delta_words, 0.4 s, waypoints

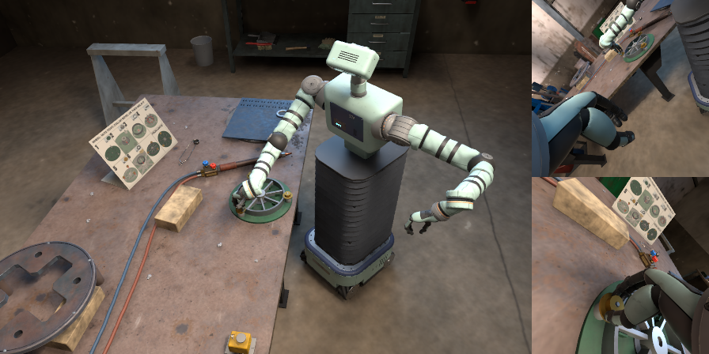R -203 1303 1254, 0 100 0, -65 0 76, 23, tips 13 20 105, 20 55 105, 6 56 105. L 452 1119 925, 0 100 0, 98 0 -19, 19, tips 13 -24 104, 18 -56 106, 3 -55 105. Base. Camera 1361, -4 67 74, 100 7 0

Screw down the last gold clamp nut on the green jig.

R away 1 ccw 33 open 12t501494499i500507501m500507500 L up 1 away 1 tipaway 0 open 1t500501500m500500500 B500500500
